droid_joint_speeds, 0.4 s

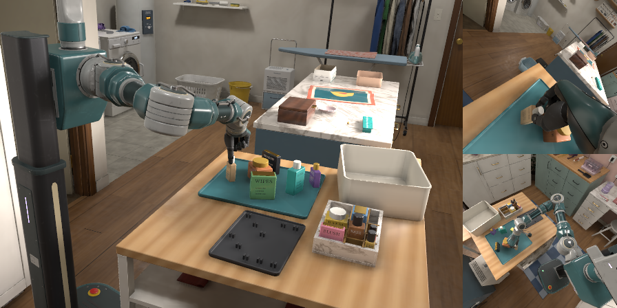R joints 86 113 -100 123 103 -42 -31, 344 -378 85, 4 3 -100, 85 52 5, 5, tips 15 31 125, 16 60 126, 6 43 74, -10 40 66, -22 39 60. Torso joints 657. Base. Camera -724 -1141 618, 76 54 -37, 59 -80 4

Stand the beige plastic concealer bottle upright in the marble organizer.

[0.01, 0.03, 0.07, 0.02, 0.02, -0.06, 0.03, 1.00, 0.004, 0.034, -0.013, 0.005, -0.031, -0.012, 0.001, 0.000, -0.010, 0.000, 0.000, -0.011, 0.002, 0.000, -0.007, 0.000, 0.000, 0.000, 0.000]
